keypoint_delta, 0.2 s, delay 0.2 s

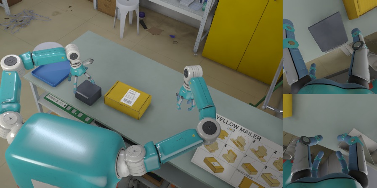R 313 1046 905, 0 100 -7, 67 -6 -74, 54, tips 0 -33 123, 34 0 123, 0 34 123, -34 0 123. L -248 1122 1108, 14 99 2, 97 -13 -21, 126, tips 0 73 123, 96 0 109, 0 -73 123, -96 0 108. Base. Camera 2072, 6 73 68, 100 -9 0

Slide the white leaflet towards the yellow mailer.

R549479494523507485495486458t500500500i501500500m500500500r500500500 L463481485522479549523511469t500500500i500500500m500500500r500500500
